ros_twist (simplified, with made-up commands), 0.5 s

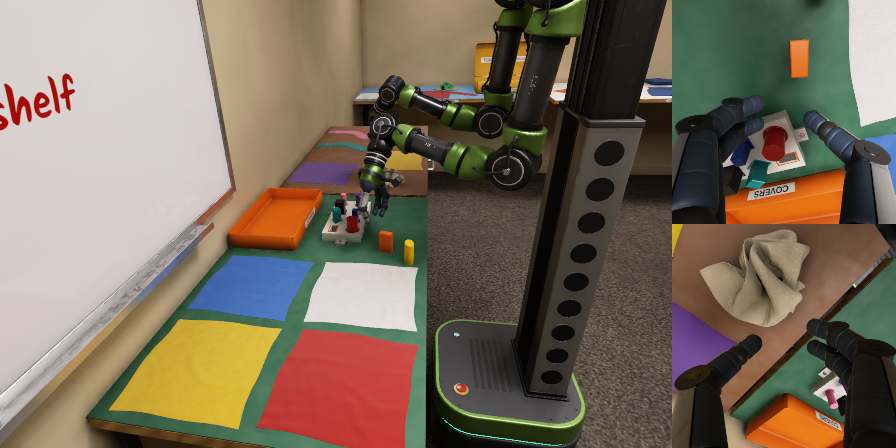R 473 -341 152, -1 0 -100, -70 71 1, 43, tips 0 -30 145, 12 30 147, -12 30 147. L 445 120 100, 0 -1 -100, 43 90 -1, 38, tips 0 28 145, 12 -27 147, -12 -27 147. Base. Camera 314 1162 614, 20 -87 -46, -98 -20 -6

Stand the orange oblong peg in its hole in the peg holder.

right_twist: {linear: {x: 0.000, y: 0.001, z: 0.000}, angular: {x: 0.00, y: 0.00, z: 0.00}}
right_gripper: {position: 0.043}
right_thumb: {thumb_x: 0.000, thumb_y: 0.000, thumb_z: 0.000}
right_index: {index_x: 0.000, index_y: 0.000, index_z: 0.000}
right_middle: {middle_x: 0.000, middle_y: 0.000, middle_z: 0.000}
left_twist: {linear: {x: -0.050, y: 0.042, z: -0.002}, angular: {x: 0.01, y: -0.01, z: 0.20}}
left_gripper: {position: 0.039}
left_thumb: {thumb_x: 0.000, thumb_y: 0.000, thumb_z: 0.000}
left_index: {index_x: 0.000, index_y: 0.000, index_z: 0.000}
left_middle: {middle_x: 0.000, middle_y: 0.000, middle_z: 0.000}
cmd_vel: {linear: {x: 0.000, y: 0.000}, angular: {z: 0.000}}
